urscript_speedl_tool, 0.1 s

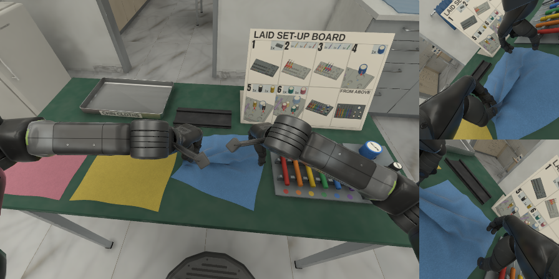R 143 485 339, 11 99 1, -10 0 100, 64, tips 15 7 124, 24 86 125, 6 86 125, -10 40 66, -21 39 59. L -50 474 321, 0 100 5, -47 5 -88, 0, tips 17 -30 123, 22 -43 123, 6 -41 122, -10 -43 56, -22 -42 51. Base. Head 6 49. Camera 516, 0 78 62, 100 0 0

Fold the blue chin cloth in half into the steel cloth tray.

speedl(in_tool([0.048, -0.069, 0.000, 0.06, 0.03, 0.15]), a=5) # right
rq_move(84) # right
set_thumb([0.000, 0.000, 0.000]) # right
set_index([0.000, 0.000, 0.000]) # right
set_middle([0.000, 0.000, 0.000]) # right
set_ring([0.000, 0.000, 0.000]) # right
set_little([0.000, 0.000, 0.000]) # right
speedl(in_tool([0.003, 0.006, 0.002, 0.00, 0.02, 0.18]), a=5) # left
rq_move(255) # left
set_thumb([0.000, 0.000, 0.000]) # left
set_index([0.000, 0.000, 0.000]) # left
set_middle([0.000, 0.000, 0.000]) # left
set_ring([0.000, 0.000, 0.000]) # left
set_little([0.000, 0.000, 0.000]) # left
set_base([0.000, 0.000, 0.00])
set_head([0.00, 0.00])
